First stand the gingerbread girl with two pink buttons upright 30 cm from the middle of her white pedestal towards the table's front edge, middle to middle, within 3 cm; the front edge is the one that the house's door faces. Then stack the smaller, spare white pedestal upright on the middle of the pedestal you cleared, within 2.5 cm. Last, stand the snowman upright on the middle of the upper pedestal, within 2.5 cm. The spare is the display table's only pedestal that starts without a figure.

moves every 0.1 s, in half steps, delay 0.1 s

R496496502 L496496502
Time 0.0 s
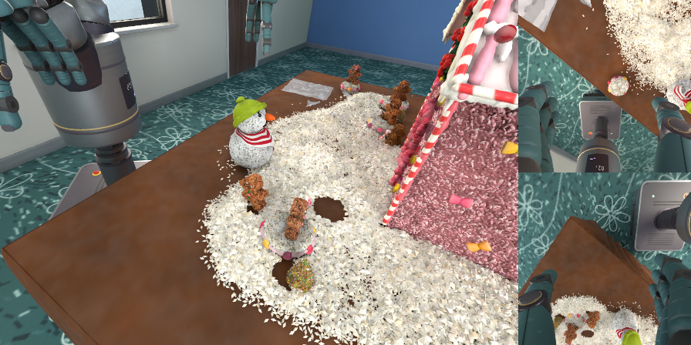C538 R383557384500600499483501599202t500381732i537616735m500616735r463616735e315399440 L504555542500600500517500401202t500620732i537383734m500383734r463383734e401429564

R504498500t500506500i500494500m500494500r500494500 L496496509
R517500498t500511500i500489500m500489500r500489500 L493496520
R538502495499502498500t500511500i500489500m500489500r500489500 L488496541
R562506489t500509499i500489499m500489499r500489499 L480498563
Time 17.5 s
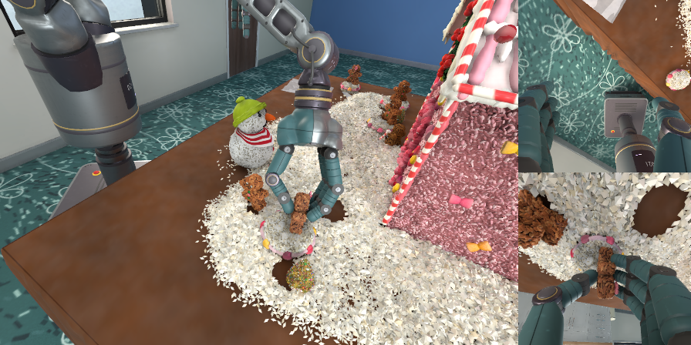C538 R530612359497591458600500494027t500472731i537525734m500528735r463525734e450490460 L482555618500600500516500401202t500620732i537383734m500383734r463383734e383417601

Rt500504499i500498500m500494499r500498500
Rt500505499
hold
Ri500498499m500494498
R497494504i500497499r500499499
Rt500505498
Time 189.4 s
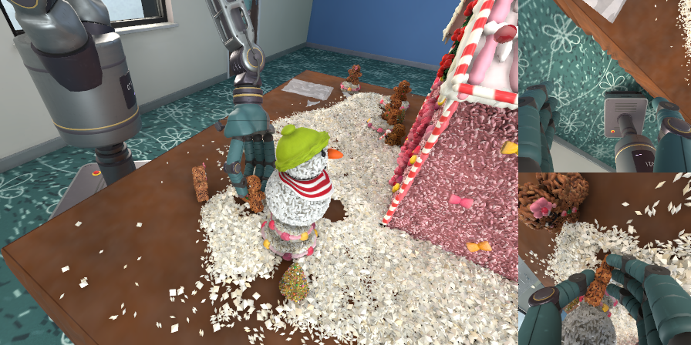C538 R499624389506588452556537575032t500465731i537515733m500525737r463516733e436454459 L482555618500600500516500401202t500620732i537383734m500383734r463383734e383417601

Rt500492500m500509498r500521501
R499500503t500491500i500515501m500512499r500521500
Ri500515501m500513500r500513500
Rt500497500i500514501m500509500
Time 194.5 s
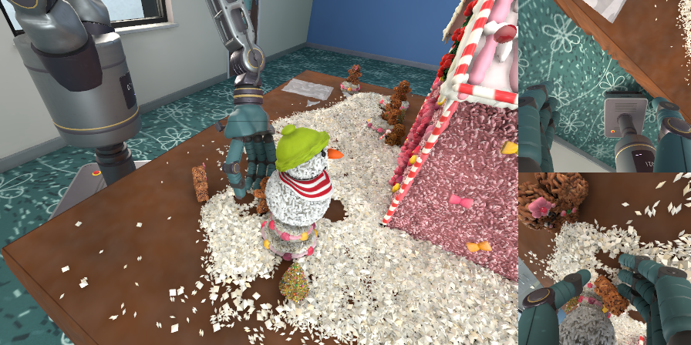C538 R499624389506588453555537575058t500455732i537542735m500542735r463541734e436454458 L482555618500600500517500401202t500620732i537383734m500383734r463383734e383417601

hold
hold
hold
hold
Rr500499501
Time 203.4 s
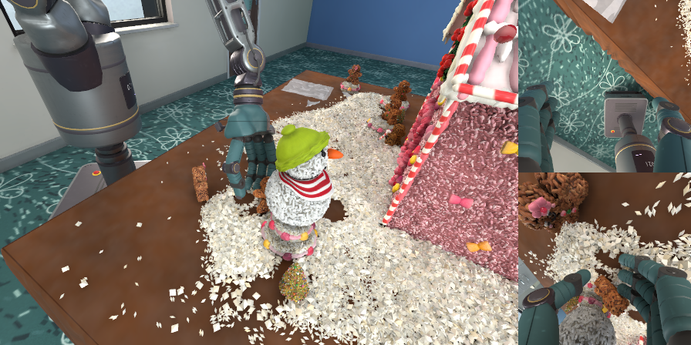C538 R499624389506588453555537575058t500455732i537542735m500542735r463541734e436454458 L482555618500600500517500401202t500620732i537383734m500383734r463383734e383417601

Rr500500501
hold
hold
hold
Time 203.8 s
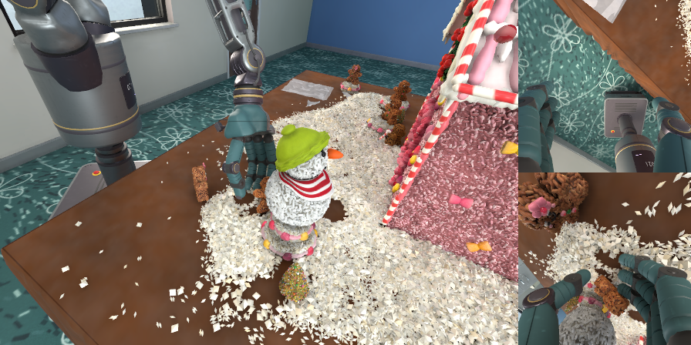C538 R499624389506588453555537575058t500455732i537542735m500542735r463542735e436454458 L482555618500600500517500401202t500620732i537383734m500383734r463383734e383417601

hold
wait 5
Rr500499499
hold
hold
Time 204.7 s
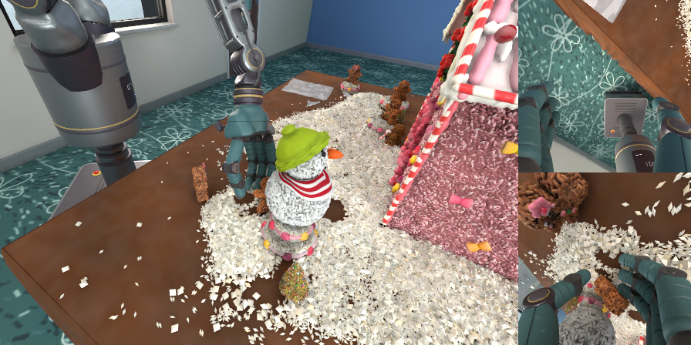C538 R499624389506588453555537575058t500455732i537542735m500542735r463541734e436454458 L482555618500600500517500401202t500620732i537383734m500383734r463383734e383417601

hold
Ri500506501
hold
Rr500501500
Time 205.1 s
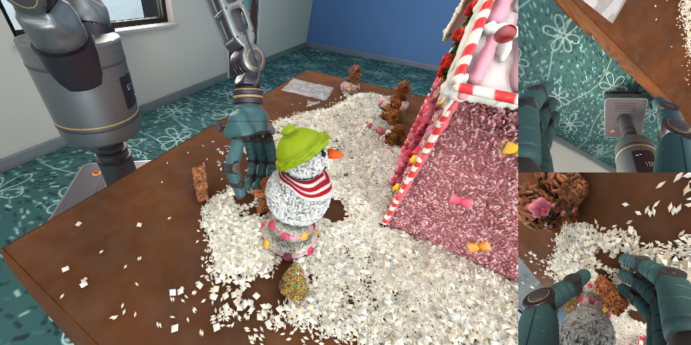C538 R499624389506588453555537575058t500455732i537542735m500542735r463541734e436454458 L482555618500600500517500401202t500620732i537383734m500383734r463383734e383417601

hold
hold
hold
Rr500500501
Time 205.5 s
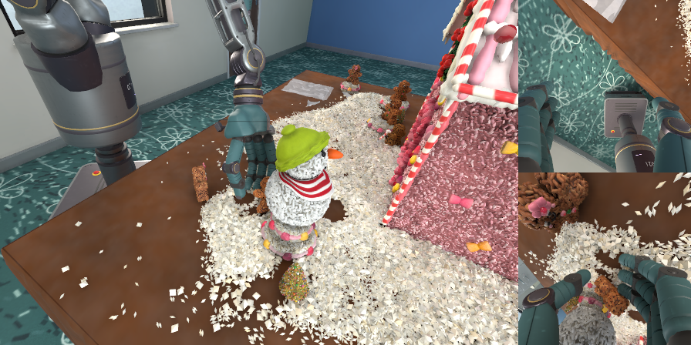C538 R499624389506588453555537575058t500455732i537542734m500542735r463542734e436454458 L482555618500600500517500401202t500620732i537383734m500383734r463383734e383417601

hold
hold
Rr500499500
hold
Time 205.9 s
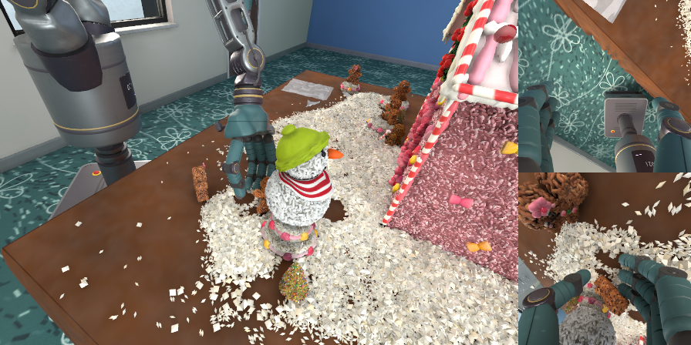C538 R499624389506588453555537575058t500455732i537542734m500542735r463543735e436454458 L482555618500600500517500401202t500620732i537383734m500383734r463383734e383417601

Rr500498499
hold
hold
Ri500505501
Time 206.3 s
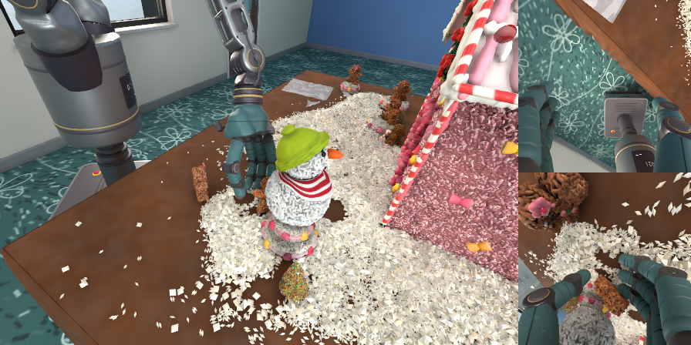C538 R499624389506588453555537575058t500455732i537542734m500542735r463541734e436454458 L482555618500600500517500401202t500620732i537383734m500383734r463383734e383417601

hold
hold
hold
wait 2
R496498509
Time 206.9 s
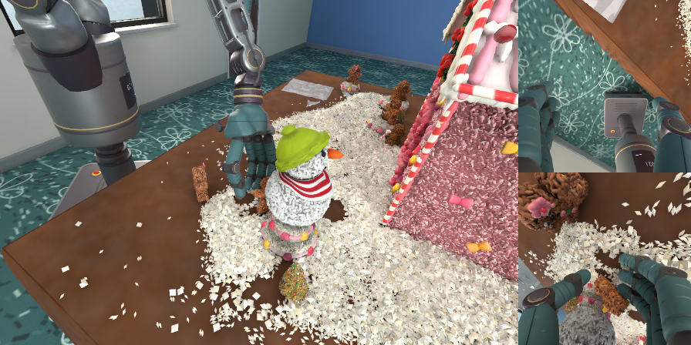C538 R499624389506588453555537575058t500455732i537542734m500542735r463541734e436454458 L482555618500600500517500401202t500620732i537383734m500383734r463383734e383417601

R494496515
R493496520
R493496520r500500501
R491496521
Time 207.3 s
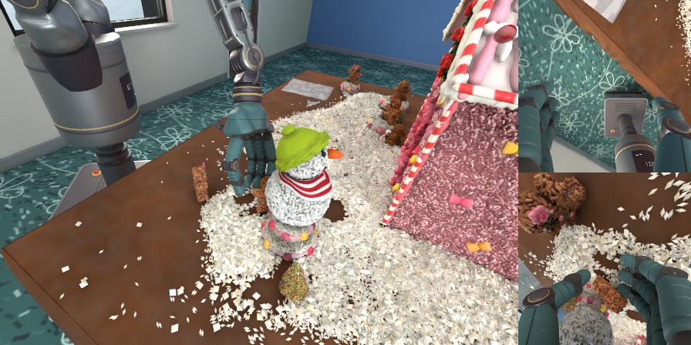C538 R498624392506588453555536575058t500455732i537544735m500542735r463541734e436453460 L482555618500600500516500401202t500620732i537383734m500383734r463383734e383417601

R491494521
R493494520i500503501r500500499
R493494520i500501501
R493494520
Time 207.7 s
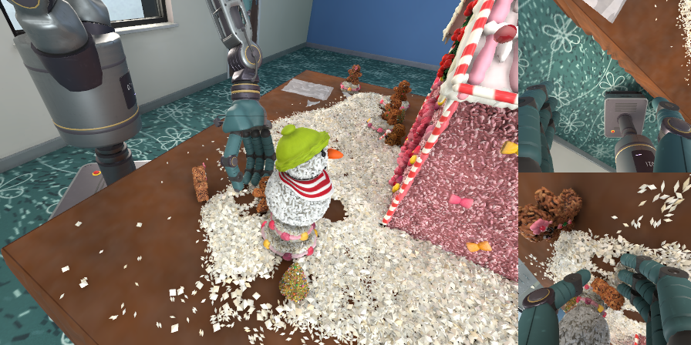C538 R497623397506588453555536575058t500455732i537545735m500542735r463542735e436452464 L482555618500600500516500401202t500620732i537383734m500383734r463383734e383417601

R493494520i500499500
R493492517i500498499
R493490520i500497499
R492480523i500497499
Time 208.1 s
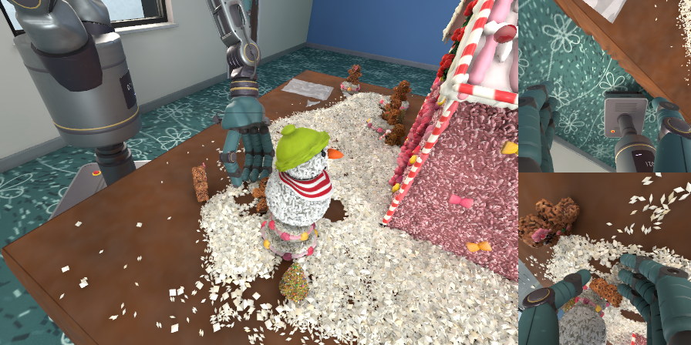C538 R496623401506588452555537575058t500455732i537544735m500542735r463542734e435450468 L482555618500600500517500401202t500620732i537383734m500383734r463383734e383417601

R490468524t500497500i500501500m500503500r500503500
R494452515500502500500t500491500i500508500m500509500r500509500
R498442505502506499500t500486500i500514500m500514500r500514500
R504448500505516493500t500482500i500517500m500517500r500517500
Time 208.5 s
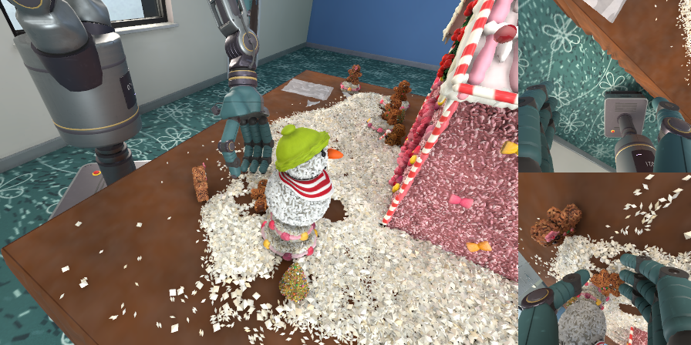C538 R495614404507588452557536574072t500449732i537549735m500549735r463550734e431443468 L482555618500600500516500401202t500620732i537383734m500383734r463383734e383417601

R512460498507526487500t500481500i500518500m500518500r500518500
R519474497507532485500t500482500i500517500m500517500r500517500
R525482495508532482500m500512500
R528488496508530482500
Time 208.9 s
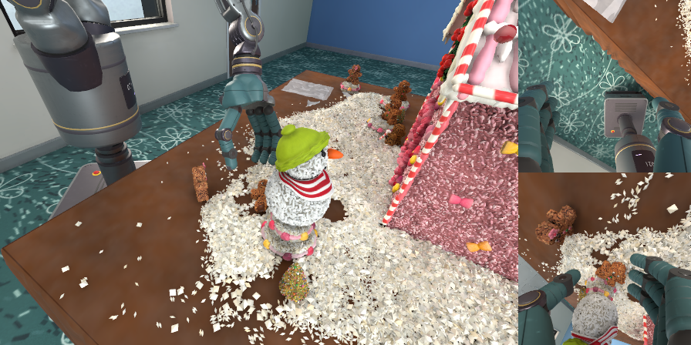C538 R499608403507589456575525562112t500429732i537569735m500569735r463569734e428440465 L482555618500600500517500401202t500620732i537383734m500383734r463383734e383417601

R530492497507530483500
R531494499507530483500
R530498500508530482500
R530498497507530480500
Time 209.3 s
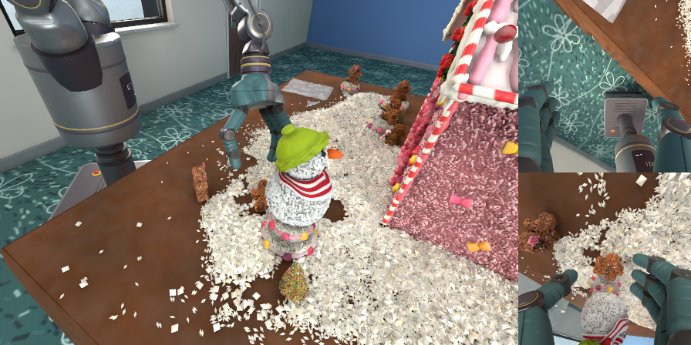C538 R506608403508591459589512543117t500426732i537571735m500571735r463571734e429443463 L482555618500600500516500401202t500620732i537383734m500383734r463383734e383417601

R530496497506528481500
R527494499506520485500
R522494499504512491500
R513496499502506495500
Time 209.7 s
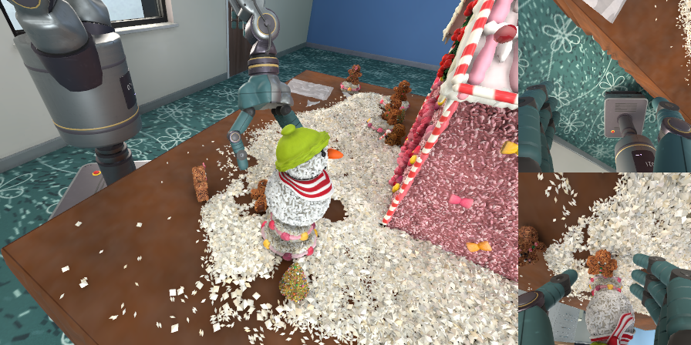C538 R512608402510591461596501528117t500426732i537571735m500571735r463571734e431445462 L482555618500600500516500401202t500620732i537383734m500383734r463383734e383417601

hold
hold
hold
hold
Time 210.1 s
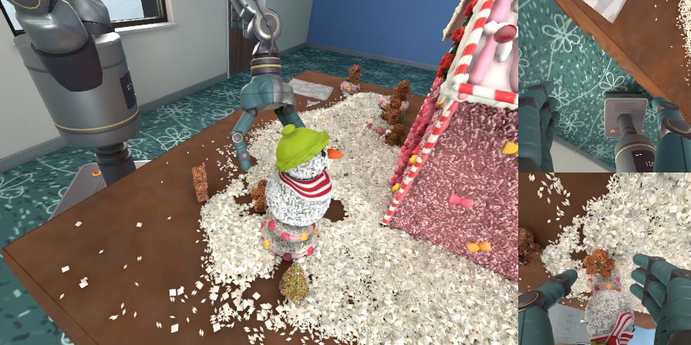C538 R513608402511591461596500527117t500426732i537571735m500571735r463571734e431445462 L482555618500600500517500401202t500620732i537383734m500383734r463383734e383417601

hold
hold
hold
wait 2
R495504491502502499500t500503500i500497500m500498500r500497500
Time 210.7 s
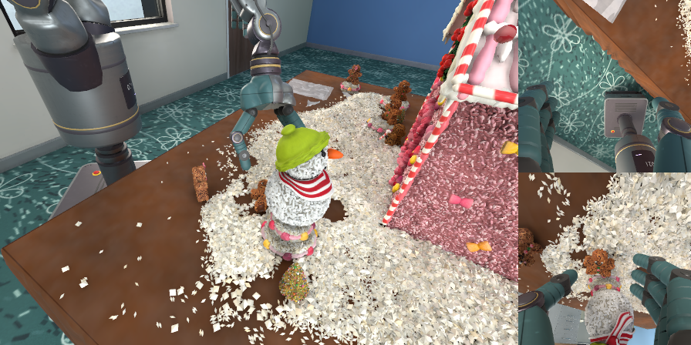C538 R513608402511591461596500527117t500426732i537571735m500571735r463571734e431445462 L482555618500600500517500401202t500620732i537383734m500383734r463383734e383417601

R492516481504504498500i500499500m500499500r500499500
R490530469507510496500t500505500i500498500m500498500r500497500
R491540464511514494500t500501500m500500499r500499500
R492548461511512494500t500503500i500498500m500498500r500497500
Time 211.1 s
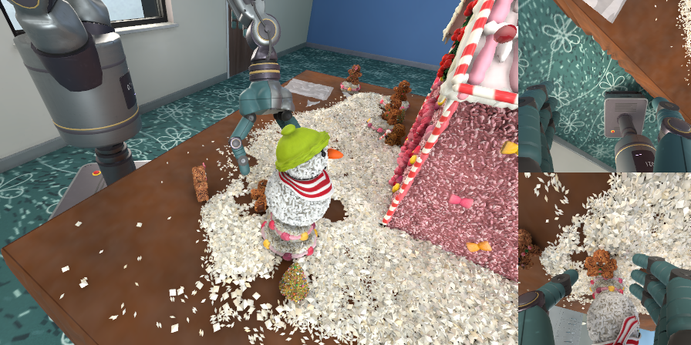C538 R512613398510592463598498522113t500429732i537570735m500570735r463569734e433449456 L482555618500600500516500401202t500620732i537383734m500383734r463383734e383417601

R498550467508506493500t500499500r500499500
R501546477
R503538485501500497500t500499500
R502524492
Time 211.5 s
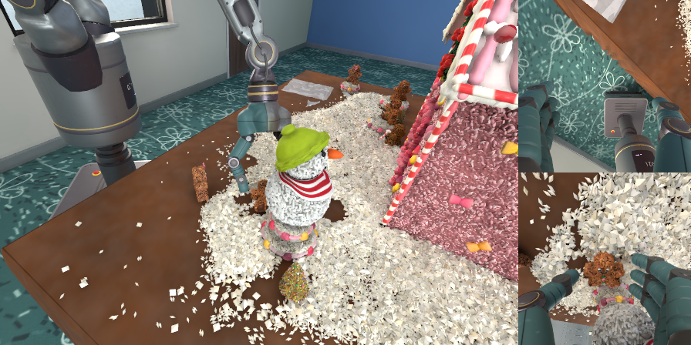C538 R512624391511594467598494517111t500429732i537569735m500569735r463568734e436457450 L482555618500600500517500401202t500620732i537383734m500383734r463383734e383417601

R500516496
R499506498
hold
R497496499
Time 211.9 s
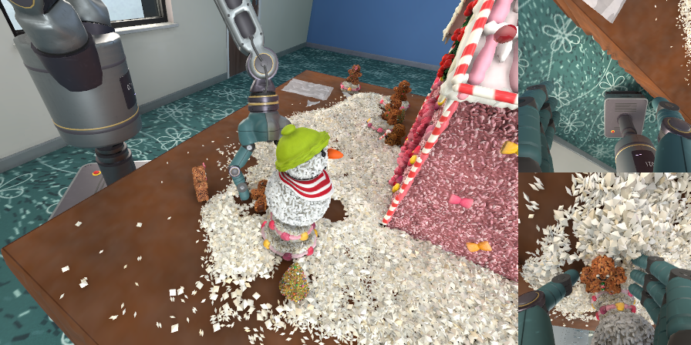C538 R513628390511594467598494517111t500429732i537568735m500569735r463568734e437459449 L482555618500600500516500401202t500620732i537383734m500383734r463383734e383417601

Rt500503500i500497500m500497500r500497500
Rt500508500i500492500m500492500r500491500
Rt500512500i500488500m500488500r500488500
Rt500512500i500488500m500488500r500488500
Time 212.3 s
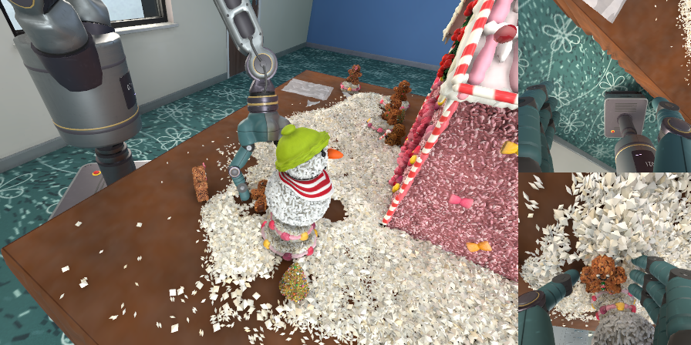C538 R513628390512594467598494517107t500431732i537566735m500566735r463566734e437459449 L482555618500600500516500401202t500620732i537383734m500383734r463383734e383417601

Rt500512500i500488500m500488500r500488500
Rt500499500i500488500m500500499r500489500
Rt500503500i500499500m500497500r500501500
Rt500506499i500499500m500495499r500501500
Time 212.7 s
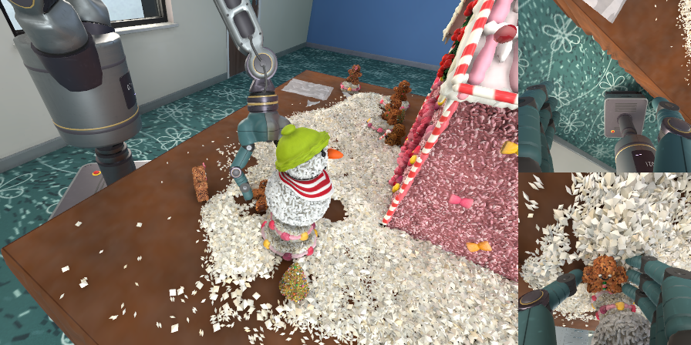C538 R513628390512594467598493517091t500439732i537552735m500559735r463550734e437459449 L482555618500600500517500401202t500620732i537383734m500383734r463383734e383417601

Rt500509499m500494500r500501500
hold
R498498501t500507499m500493499
Rt500507499i500499500r500498500
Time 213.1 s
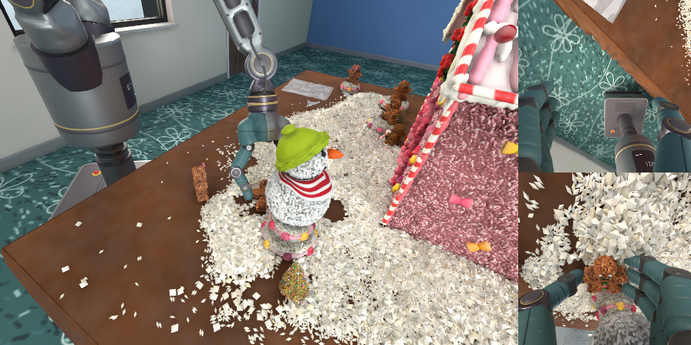C538 R513628390512594467598493517088t500442732i537553734m500559735r463552734e437459449 L482555618500600500517500401202t500620732i537383734m500383734r463383734e383417601

Ri500498500
hold
hold
hold
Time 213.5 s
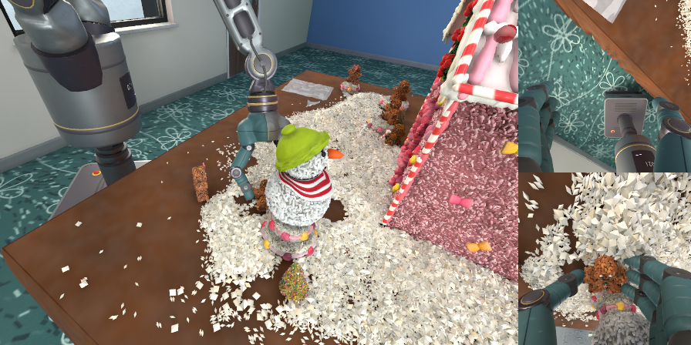C538 R513628390512594467598493517086t500444732i537552734m500558735r463551734e437459449 L482555618500600500516500401202t500620732i537383734m500383734r463383734e383417601

hold
Rt500506500i500498500m500493500r500498500
hold
hold
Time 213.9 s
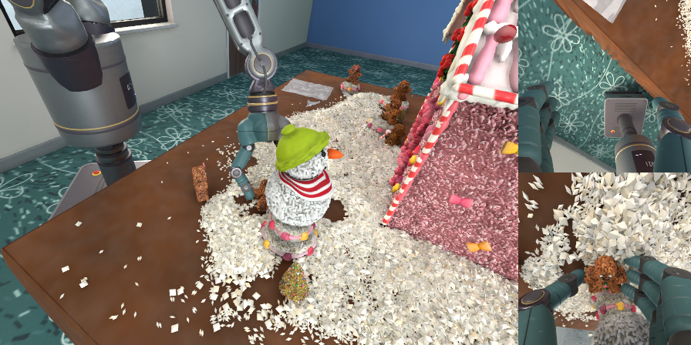C538 R513628390512594467598493517084t500445732i537552734m500557735r463550735e437459449 L482555618500600500516500401202t500620732i537383734m500383734r463383734e383417601

Rt500506499i500497499m500492499
hold
hold
Rt500506499i500498500r500498499
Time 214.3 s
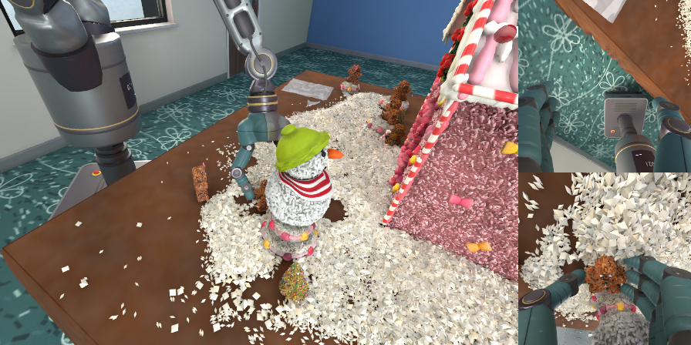C538 R513628390512594467598493517082t500446732i537551734m500556735r463549735e437459449 L482555618500600500516500401202t500620732i537383734m500383734r463383734e383417601

hold
hold
hold
hold
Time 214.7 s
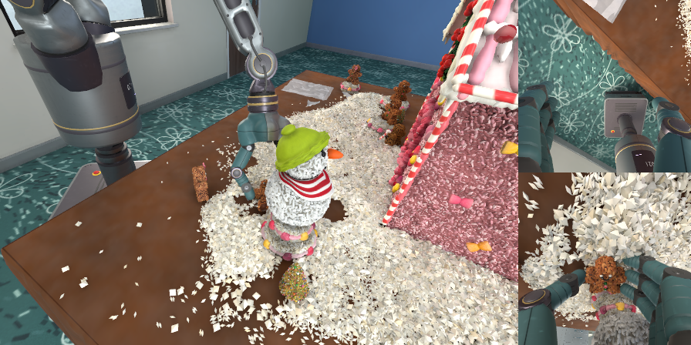C538 R513628390512594467598494517081t500446732i537550734m500555735r463548734e437459449 L482555618500600500516500401202t500620732i537383734m500383734r463383734e383417601

hold
hold
hold
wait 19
R497490504
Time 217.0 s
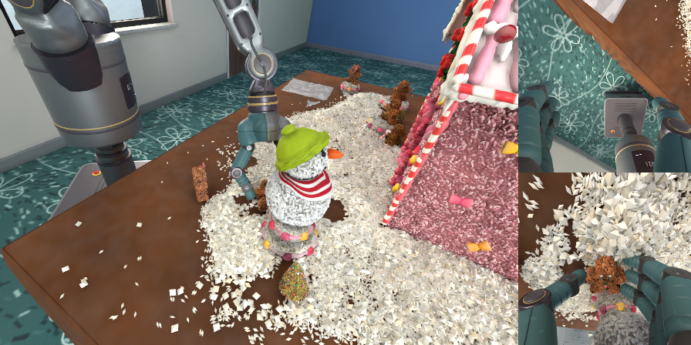C538 R513628390512594467598494517079t500447731i537550734m500555735r463548734e437459449 L482555618500600500516500401202t500620732i537383734m500383734r463383734e383417601

R496480505
R498468508t500505499i500498500m500493499r500499500
R497456511
R496432518
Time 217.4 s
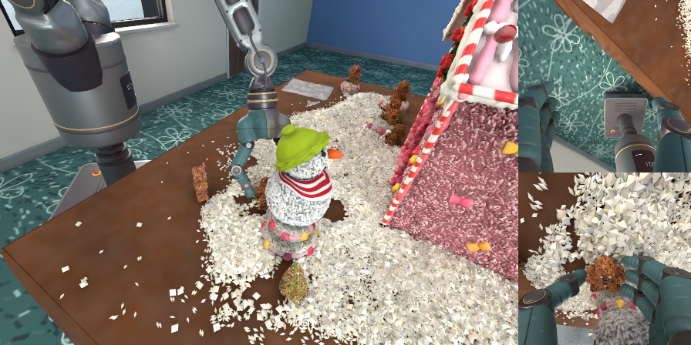C538 R512624391512594467598494517079t500448731i537549734m500555735r463547734e435455450 L482555618500600500516500401202t500620732i537383734m500383734r463383734e383417601

R494410522
R490394524501502502500
R484390520
R460398506503502501500
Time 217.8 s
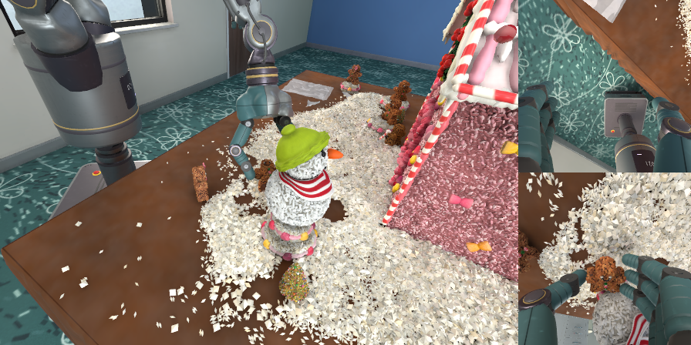C538 R511606395512594467598493517078t500448731i537548734m500554735r463547734e426440452 L482555618499600500516500401202t500620732i537383734m500383734r463383734e383417601

R437416489506506499500
R427446474518512495500
R431472469527516492500
R437490464532518492500
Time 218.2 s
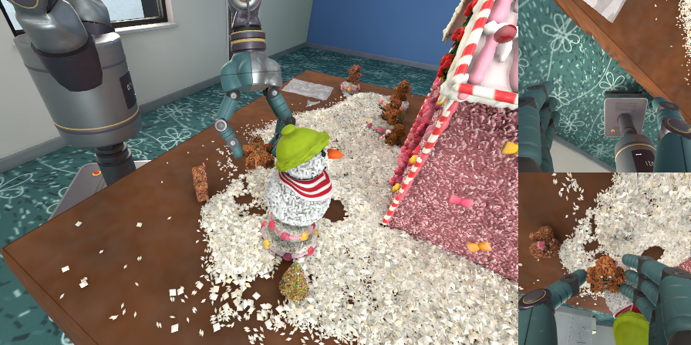C538 R499591393514595473599488511078t500448731i537548734m500554735r463547734e410427441 L482555618499600500517500401202t500620732i537383734m500383734r463383734e383417601

R443496467534520491500 L499498498
R444496469533520489500e446498418
R444494469534520488500e450500429
R446496468533518486500e452506433
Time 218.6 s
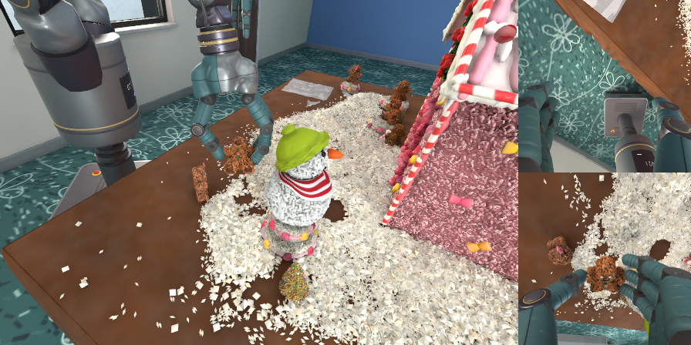C538 R488591387519598493598480495078t500448731i537548734m500554735r463547734e397425425 L482555617499600500516500401202t500620732i537383734m500383734r463383734e384417601

R445498462533520486500e457512434 L496496505
R446500459533520486500e465516440
R448500460533520486500e471520443
R451502456533520486500e474528439
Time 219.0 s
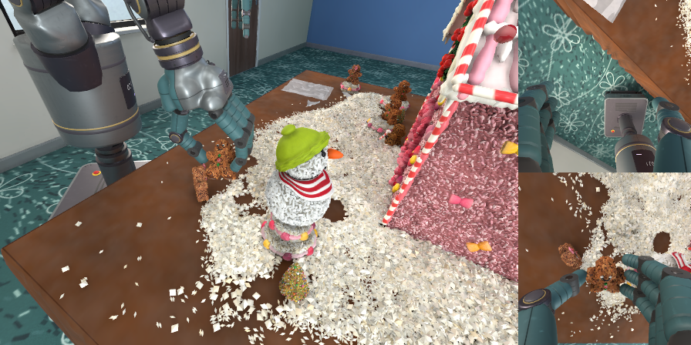C538 R477591379529595512594475476078t500448731i537548734m500554735r463547734e388426413 L482554618499600500516500401202t500620732i537383734m500383734r463383734e383417601

R454502454533520486500 L498498501
R455504452533520486500 L498498501
R455508452531518485500
R460508447531518485500
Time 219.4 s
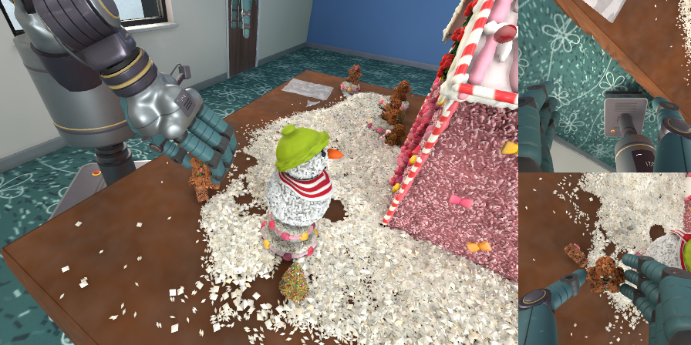C538 R469592372538589527588475459078t500448731i537548734m500554735r463547734e383431403 L482555618499600500516500401202t500620732i537383734m500383734r463383734e384417601

R461508446531520485500
R465510444531522485500
R468514447531520485500
R470514446533520484500
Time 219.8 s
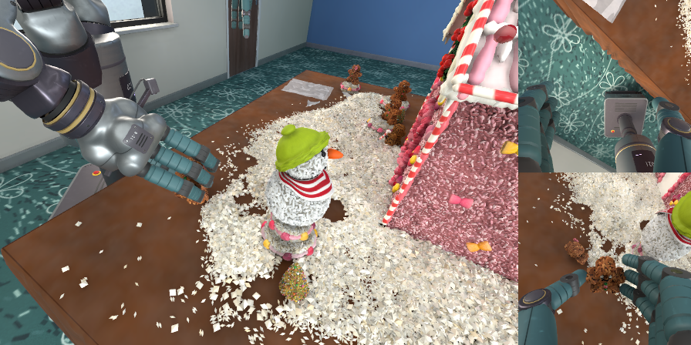C538 R461595360552575540577478440078t500448731i537548734m500554735r463547734e378446387 L482555618499600500516500401202t500620732i537383734m500383734r463383734e384418601

R470516446531520485500e470584430
R468522447531520485500
R471528452531522485500
R475540459531522485500
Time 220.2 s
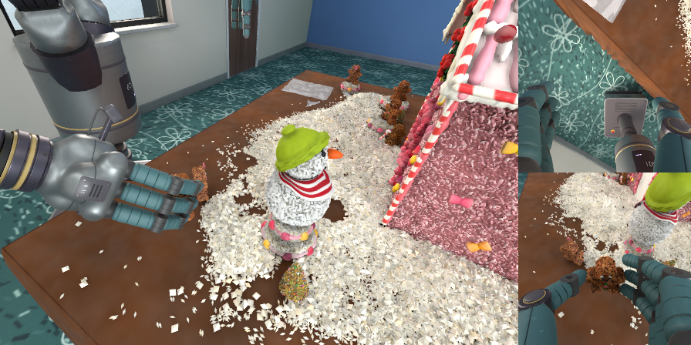C538 R455599349564560548567488426078t500448731i537548734m500554735r463547734e372463373 L482555618500600500516500401202t500620732i537383734m500383734r463383734e384417601

R480550468529520486500
R484564479524516489500
R490570490518514490500
R496558497
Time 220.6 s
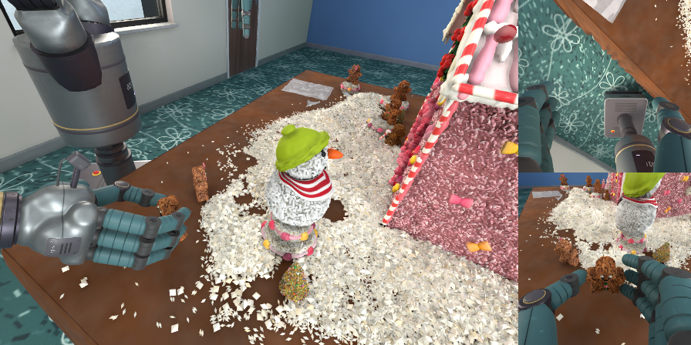C538 R452610342574544550557498418078t500448731i537548734m500554735r463547734e367485364 L482555618500600500516500401202t500620732i537383734m500383734r463383734e384417601

R498538501
R499516503
R496502502498502501500
hold
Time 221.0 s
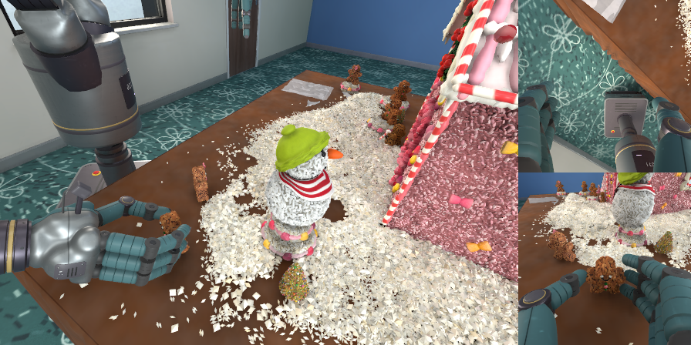C538 R452618342577541549554499416078t500448731i537548734m500554735r463547734e366490363 L482555618500600500516500401202t500620732i537383734m500383734r463383734e384417601

R498496501
hold
R498502501
R498506501
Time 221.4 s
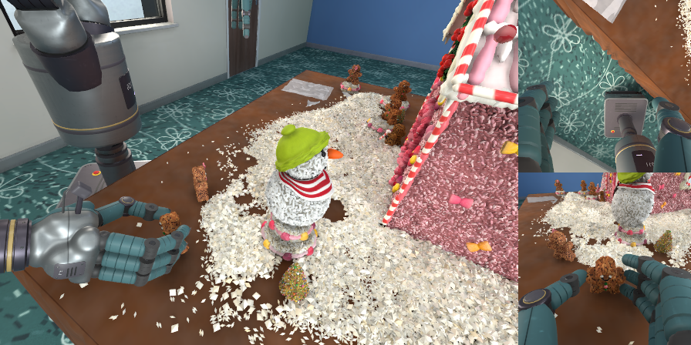C538 R452618342577542549554499416078t500448731i537548734m500554735r463547734e367490363 L482555618500600500517500401202t500620732i537383734m500383734r463383734e384417601

R498512501
R498512501
R497510504
R497504504
